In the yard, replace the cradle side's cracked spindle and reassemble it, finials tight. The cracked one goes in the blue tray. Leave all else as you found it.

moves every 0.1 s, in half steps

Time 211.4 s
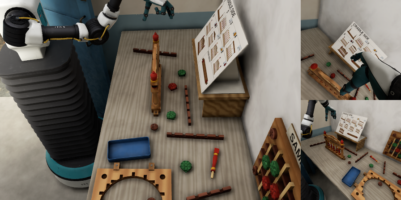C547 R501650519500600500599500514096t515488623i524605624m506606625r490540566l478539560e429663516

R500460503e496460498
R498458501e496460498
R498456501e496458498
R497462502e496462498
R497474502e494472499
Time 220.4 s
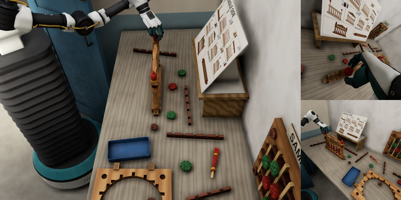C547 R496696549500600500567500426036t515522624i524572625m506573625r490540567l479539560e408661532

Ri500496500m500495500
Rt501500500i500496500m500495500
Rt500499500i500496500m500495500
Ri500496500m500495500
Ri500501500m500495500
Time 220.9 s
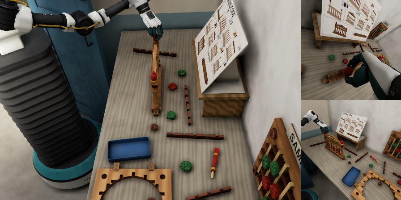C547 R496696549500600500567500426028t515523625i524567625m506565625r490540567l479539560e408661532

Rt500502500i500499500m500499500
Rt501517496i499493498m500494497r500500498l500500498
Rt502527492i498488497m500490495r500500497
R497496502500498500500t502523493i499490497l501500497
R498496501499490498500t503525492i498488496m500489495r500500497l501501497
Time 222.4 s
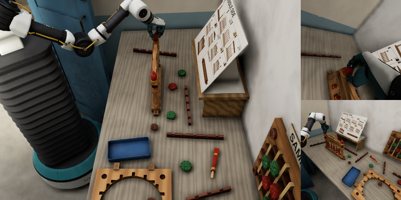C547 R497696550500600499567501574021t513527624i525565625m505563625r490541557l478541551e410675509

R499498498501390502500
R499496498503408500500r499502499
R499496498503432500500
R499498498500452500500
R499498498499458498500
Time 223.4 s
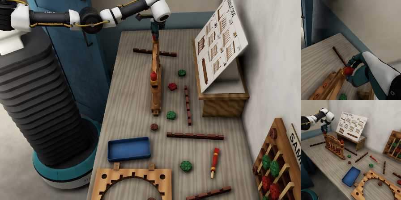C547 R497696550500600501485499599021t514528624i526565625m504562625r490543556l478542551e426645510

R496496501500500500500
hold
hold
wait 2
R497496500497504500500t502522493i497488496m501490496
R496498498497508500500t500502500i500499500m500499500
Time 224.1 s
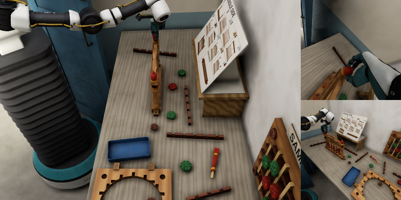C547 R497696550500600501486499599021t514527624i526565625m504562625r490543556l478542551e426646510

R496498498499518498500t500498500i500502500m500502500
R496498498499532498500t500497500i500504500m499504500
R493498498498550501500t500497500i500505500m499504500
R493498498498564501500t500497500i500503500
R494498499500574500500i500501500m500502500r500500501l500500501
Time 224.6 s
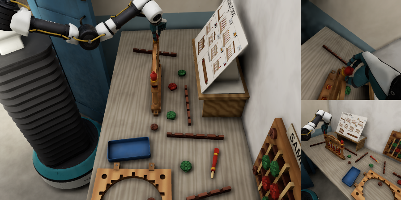C547 R497696549500600500526500597031t514522624i526570625m503567625r490543556l478542551e420663506

R496496501500584500500t501500500i499500500m502502500r500500503l500498504
R495496504500594500500i498500500m503502500r500499503l500499503
R497498502500600500500r500498507l501498505
R497498502499600498500m502501500r500499504l500500503
R498498501499600498500t500501500m501501500r500500504l500500503
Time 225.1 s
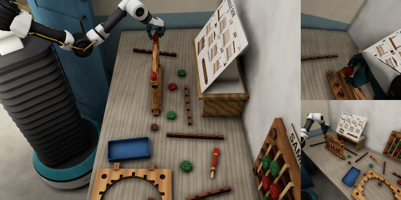C547 R496696550500600501590500545032t515523624i524570625m506569625r490541563l478540557e407677511

R498496501497600500500r500500502l500500502
R497498500498600501500r500500502
R497496502497600500500r500500502
R496496501497602500500r500500502l501500501
R497496502497598500500
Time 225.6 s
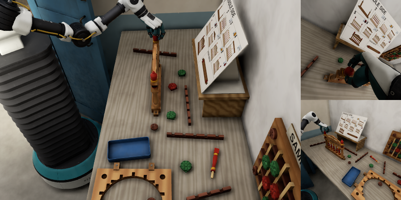C547 R496696550500600501591500458032t515523624i524570625m506570625r490541566l478540559e403672525

R498496501497590500500r500499501
R497496500498580501500l500499501
R496494498500560500500
R494494499499530498500
hold
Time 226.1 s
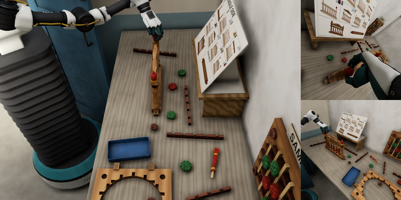C547 R496696550501600500559500419032t515523624i524570625m506570625r490540566l478539560e410657533

Rl501500500
R497496500
Rt500504500i500495500m500495500
R497496500500498500500
R497496500500492500500t500499500i500495500
R497498500500480500500i500495500m499500500
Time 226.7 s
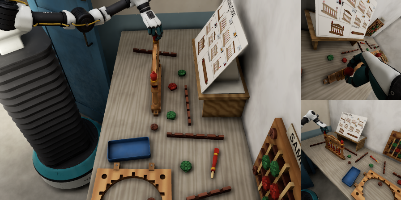C547 R496696550500600500561500421027t515524624i524566626m506566625r490540566l479539560e409658533

R497498500500464500500t501504499i499498499m500499499
R496496501500438500500t501509499i499497499m500497499r500500498l500500498
R496496501500416500500t501510499i499497499m500496499r500500497
R496496501500402500500t499507499m500497499l501500497
R497496500500390500500t499507499i499495499m500496499r500500497l501501497
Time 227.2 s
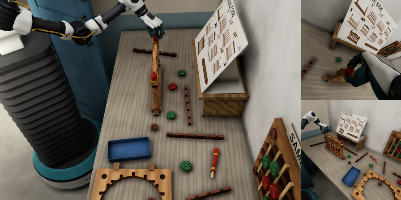C547 R496696550500600500594500467025t516525624i524566626m506566625r490540564l479539558e403672525

R497496500500386500500t498508498i499494498r500500497
R497496500500382500500t499509498m500495498l501500498
R497498500500384500500t499511497i499493498r500500497l500500498
R497496500500382500500m500494498l500500498
R497496500501386502500t498510497m500495498r500501497l500500498
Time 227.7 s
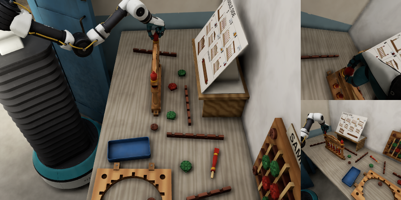C547 R496696550500600499576501565025t516526624i524566625m506566625r490540560l479540554e409676509

R497496500501388502500r500501497l500501498
R497496500501402502500
R496496498503428500500
R498496497501446502500i499494499r500501499l500501499
R499496498501452502500
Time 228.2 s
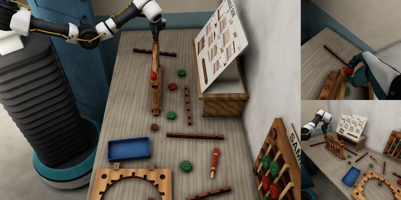C547 R496696550501600500511500599025t515526624i524566625m506565625r490541557l478541552e421661506

R499496498498454501500
R498496497500464500500r500501499
R496496498500482500500
hold
R498496497498500501500
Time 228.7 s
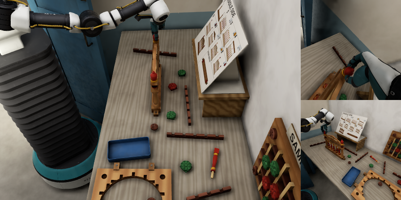C547 R496696550501600501486499599025t515526624i524566626m506565625r490542556l478541551e426649509

R498496497498500501500
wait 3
R497496500500500500500
hold
Rt497510498r499501500
hold
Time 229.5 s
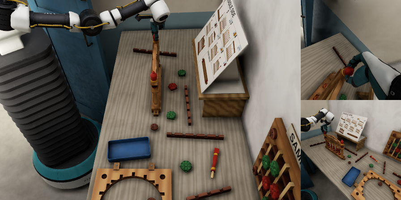C547 R496696550501600501485499599025t515526624i524566626m506565625r490542556l478541551e426648510

Rt498507499i500496499m500497499
R496496498498504501500t500502500i500499500m500499500r501500500
R496496498498510501500t500499500i500502500m500502500r501499500
R496498498498520501500t500498500i499503500m500502500
R494498499498534501500
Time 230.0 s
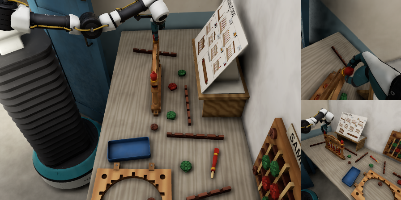C547 R497696550500600500492500600028t515524624i524568626m506567625r491542556l478541551e424652508

R492496499498552501500m500501500
R493496501500566500500t500501500
R496496501500576500500
R498496501500586500500
R497496502500594500500
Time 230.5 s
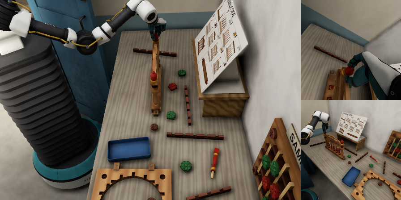C547 R496696549499600500549500587030t515524624i523569626m506569625r491542556l478541551e414671505

R497496502499600498500
R497496502499600498500
R498496501499600498500
R498498501500602500500
R498498501498600501500i500502500m500501500r500499502l500499501
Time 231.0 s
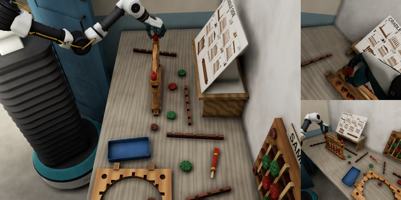C547 R496696549500600501599500516029t515524624i523569626m506569625r491542556l478541551e404677517

R498496501497600500500
R497496502497600500500
R497496502497596500500r500500502l500500502
R498496501497586500500
R498494501500578500500
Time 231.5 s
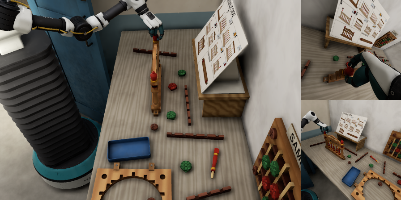C547 R496696550500600500577500436031t515524624i523571626m506570625r491541559l478541553e406665530

R496494498500552500500
R496494498500524500500
hold
Rt501501499
hold
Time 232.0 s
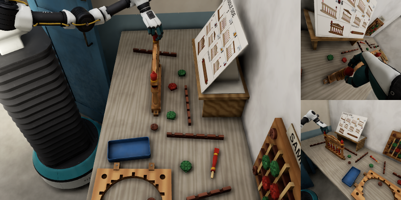C547 R496696549500600500559500419032t515523624i523571626m506570625r491541560l478541554e410657533

Rt500501500i500493500m500496501r499499507l501498506
R496496501500496500500t499499500m500496500
R496496501500490500500i500493499m500495500l501499505
R496498501500478500500i500498499m500494499
R497496502500458500500t500501500i500497499m500499499
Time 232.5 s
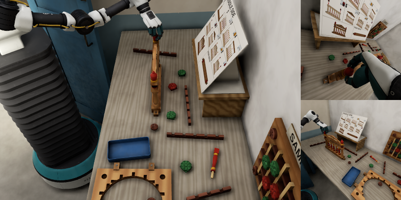C547 R497696549500600500568500426028t515522624i524565625m506565625r490540566l479539560e409660532

R497496502500434500500t501506499i500495499m500498499r500500498l500500499
R496496501500414500500t501511498i499493498m500497498r500500497l500500497
R496498501500398500500m500495498l501500497
R496498501500390500500t500510498i499492498r500500497
R496496501500384500500r500500497l501501497
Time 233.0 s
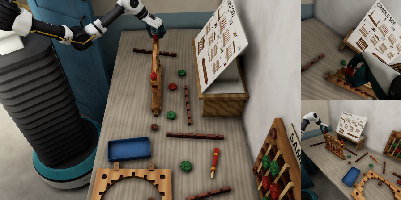C547 R497696550499600500600501501025t516525624i524565625m507565625r490540563l479539557e403675522

R494496499500384500500
R493498501502382499500r500500497
R493498501500384500500r500501497l500500498
R494496499501384502500
R494498499501388502500r500501497l500500498
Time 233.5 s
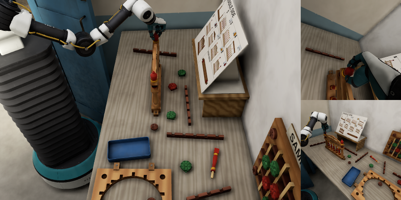C547 R496696550501600499551500586025t515525624i524565626m507565625r490541559l479540553e412673507

R493496498501408502500
R493496498501430502500
R496498498500446503500r500501499l500501499
R496498498500450503500
R495496497498454501500t501507499i499493498r500501499
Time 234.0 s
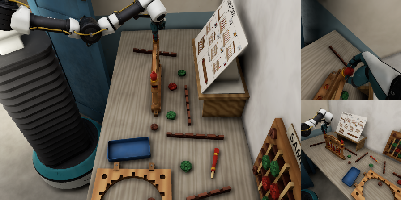C547 R496696550500600500495500600025t515525624i524565626m507565625r490542557l478541551e423656508

R493496498500470500500t501508499r500501499l500501499
Rt501507499
Rt501509498
Rt501510498
Ri498493498
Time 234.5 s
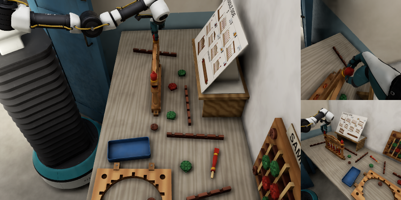C547 R496696550500600500486500599025t515525624i524565625m507565625r490543556l478542551e425649509

R496498498498510501500t501505499i499496499m500498499
R496498498498528501500t500499500i501500500m500499500
R495498497500550500500t500497500i501502500m500502500
R495498497500570500500i500502500m500502500
R496496498500580500500
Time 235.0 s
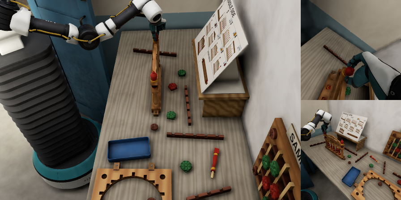C547 R496696549500600500525500597031t514522624i525567626m507569625r490543556l478542551e420663505

R498496501500592500500t500501500
R498498501500604500500
R497498502499612498500
R497496502499616498500
R497496502499616498500
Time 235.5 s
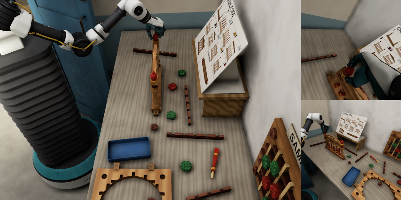C547 R496696549500600501593500536029t514524624i525568626m507568625r490543556l478542551e406677512

R497496500499616498500
R498496501497616500500
R497496502498616501500
R497496502497604500500
R498494501497588500500
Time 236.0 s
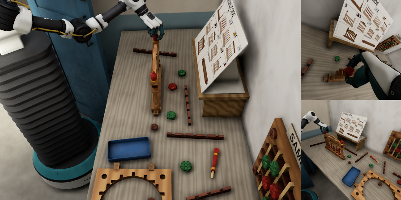C547 R496696549500600500582500443029t514523624i524567626m507568625r490543556l478542551e405669528

R498494501500578500500
R497494500500558500500t501500500
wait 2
R496496501500500500500
R496496501t500501500
hold
